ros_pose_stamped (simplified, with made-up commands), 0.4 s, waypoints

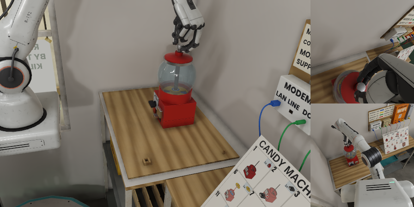R 674 88 360, -17 28 -95, 53 -78 -33, 25, tips 22 44 176, 33 88 178, 9 90 178, -14 60 80, -31 60 72. Base. Camera 248 -882 701, 28 81 -51, 95 -30 5
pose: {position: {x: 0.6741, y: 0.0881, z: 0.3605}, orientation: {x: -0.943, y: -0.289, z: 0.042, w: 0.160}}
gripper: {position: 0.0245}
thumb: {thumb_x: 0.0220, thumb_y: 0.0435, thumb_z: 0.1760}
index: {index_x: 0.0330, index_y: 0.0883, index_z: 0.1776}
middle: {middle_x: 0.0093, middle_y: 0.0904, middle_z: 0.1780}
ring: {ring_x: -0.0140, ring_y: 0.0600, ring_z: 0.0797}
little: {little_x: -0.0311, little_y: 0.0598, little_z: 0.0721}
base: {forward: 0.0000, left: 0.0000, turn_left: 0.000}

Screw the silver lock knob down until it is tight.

pose: {position: {x: 0.6726, y: 0.0857, z: 0.3599}, orientation: {x: -0.974, y: 0.155, z: -0.024, w: 0.162}}
gripper: {position: 0.0097}
thumb: {thumb_x: 0.0231, thumb_y: 0.0579, thumb_z: 0.1719}
index: {index_x: 0.0320, index_y: 0.0824, index_z: 0.1760}
middle: {middle_x: 0.0089, middle_y: 0.0819, middle_z: 0.1752}
ring: {ring_x: -0.0145, ring_y: 0.0597, ring_z: 0.0797}
little: {little_x: -0.0303, little_y: 0.0595, little_z: 0.0724}
base: {forward: -0.0001, left: -0.0001, turn_left: 0.000}
